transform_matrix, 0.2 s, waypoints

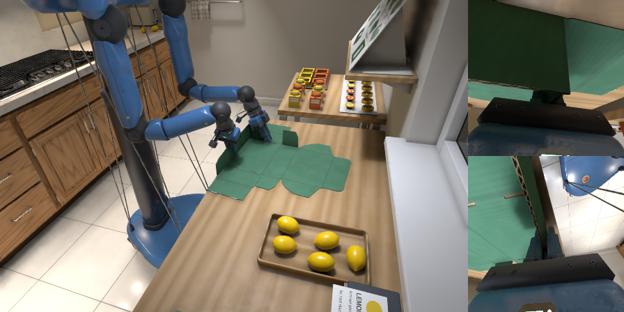R 385 -31 45, 4 34 -94, -99 15 2, 12. L 504 123 20, 44 -7 -89, 17 99 0, 6. Base. Camera 742 -1033 728, -28 78 -56, 95 29 -6
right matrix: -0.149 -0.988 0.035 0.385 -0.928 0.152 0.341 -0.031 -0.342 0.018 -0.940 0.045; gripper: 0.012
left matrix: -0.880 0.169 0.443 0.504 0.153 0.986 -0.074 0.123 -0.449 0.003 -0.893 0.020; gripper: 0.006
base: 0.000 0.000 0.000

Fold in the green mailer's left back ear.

right matrix: -0.165 -0.985 0.041 0.383 -0.925 0.169 0.340 -0.049 -0.342 0.018 -0.940 0.091; gripper: 0.019
left matrix: -0.878 0.169 0.448 0.504 0.152 0.986 -0.074 0.123 -0.454 0.003 -0.891 0.013; gripper: 0.000
